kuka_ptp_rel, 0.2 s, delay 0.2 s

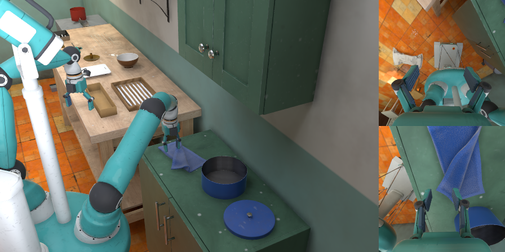R joints -1 46 76 -24 60 -28, 590 -222 97, 2 0 -100, 66 -75 1, 46. L joints -26 17 87 -18 85 29, 434 123 330, 0 0 -100, 0 -100 0, 96. Torso joints 523. Camera -766 -787 1111, 80 28 -52, 32 -95 -1

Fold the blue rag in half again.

R: PTP_REL {A1 -0.05, A2 -0.14, A3 0.23, A4 -0.07, A5 -0.23, A6 0.18}
L: PTP_REL {A1 -0.02, A2 -0.06, A3 0.06, A4 0.00, A5 -0.01, A6 0.02}
